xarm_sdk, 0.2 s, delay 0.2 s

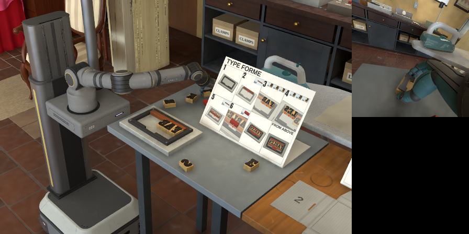R 415 463 19, -38 20 -91, 46 89 0, 47, tips 13 7 105, 18 66 105, 3 67 106. Base. Camera 1615 -942 1044, -60 59 -53, 70 71 0
arm.set_servo_cartesian([415.2, 463.0, 19.1, 180.0, -25.2, 152.4])
arm.set_gripper_position(495)
arm.move_thumb(12.8, 7.2, 104.5)
arm.move_index(17.6, 66.4, 105.2)
arm.move_middle(3.5, 67.0, 105.5)
base.move(0.0, 0.0, 0.0)

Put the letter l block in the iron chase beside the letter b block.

arm.set_servo_cartesian([414.9, 462.9, 26.6, 180.0, -25.1, 152.1])
arm.set_gripper_position(319)
arm.move_thumb(13.8, 22.7, 103.5)
arm.move_index(17.7, 56.4, 104.0)
arm.move_middle(3.5, 62.1, 104.4)
